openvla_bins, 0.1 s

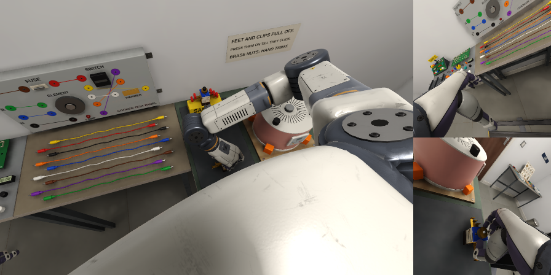R 71 83 727, 0 50 86, 97 20 -12, 17, tips 17 24 107, 17 69 108, 6 43 74, -10 40 66, -22 39 60. L -465 342 485, 0 50 87, 56 72 -41, 96, tips 15 12 123, 21 -106 124, 4 -106 125, -13 -107 122, -28 -104 102. Base. Head -34 60. Camera 1523, 0 -50 -87

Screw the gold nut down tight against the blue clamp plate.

128 128 128 128 128 128 16 128 136 128 129 120 129 128 128 128 128 128 128 128 128 128 128 128 128 128 128 128 255 128 128 128 128 128 128 128 128 128 128 128 128 128 128 128 128 128 128 128 128
